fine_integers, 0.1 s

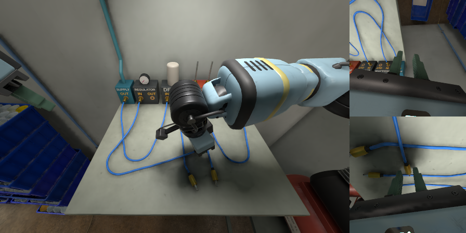R 418 -82 35, 10 -28 -96, 93 36 -1, 25. L 442 327 196, 28 -10 -96, 30 95 -1, 25. Base. Head 0 45. Camera 218 0 379, 70 0 -71, 0 -100 0
41763,-8213,3478,16325,23815,-2550,2525,44209,32744,19559,4322,28137,-770,2527,0,0,0,0,7930

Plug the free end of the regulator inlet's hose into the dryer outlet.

41760,-8214,3177,16217,23881,-2534,2525,44224,32744,19549,4317,28138,-771,2527,10,-4,-2,-1,7928
